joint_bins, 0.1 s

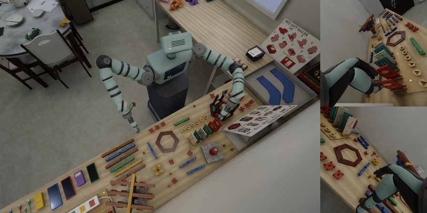R joints 48 147 -74 137 -62 12 171, 315 -460 954, 0 0 -100, 100 0 0, 81, tips 13 -10 103, 18 89 104, 3 90 105. L joints 80 50 -47 88 114 -84 12, 577 90 989, 0 -1 -100, -44 90 0, 20, tips 13 -23 104, 17 -56 105, 4 -56 105. Torso joints 194. Base. Camera 765 -464 2052, -40 19 -90, 51 86 -4

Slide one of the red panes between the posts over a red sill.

128 128 128 128 128 128 128 255 128 128 128 128 128 128 128 128 128 128 122 129 117 137 121 110 65 128 128 128 128 128 128 128 128 128 128 128 128 128
